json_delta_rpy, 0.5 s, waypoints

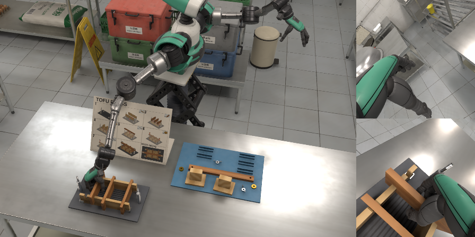R -117 -839 845, 25 -8 -96, -90 -38 -21, 17, tips 16 24 124, 15 68 125, 6 44 70, -10 41 62, -22 40 56. L 574 90 1275, 0 0 -100, -100 0 0, 96, tips 15 12 123, 21 -106 124, 4 -106 125, -13 -107 122, -28 -104 102. Base. Camera 612 -1699 2330, -25 68 -69, 93 36 1

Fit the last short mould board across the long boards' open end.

{"right": {"position": {"x": 0.6, "y": 0.5, "z": 39.3}, "rotation": {"roll": -2.1, "pitch": 2.6, "yaw": -3.6}, "thumb": {"thumb_x": -0.1, "thumb_y": 0.1, "thumb_z": 0.0}, "index": {"index_x": -0.4, "index_y": -0.1, "index_z": 0.0}, "middle": {"middle_x": 0.0, "middle_y": -0.1, "middle_z": 3.0}, "ring": {"ring_x": 0.0, "ring_y": -0.5, "ring_z": 2.8}, "little": {"little_x": 0.8, "little_y": -0.4, "little_z": 3.2}}, "base": {"forward": 0.0, "left": -0.1, "turn_left": 0.0}}
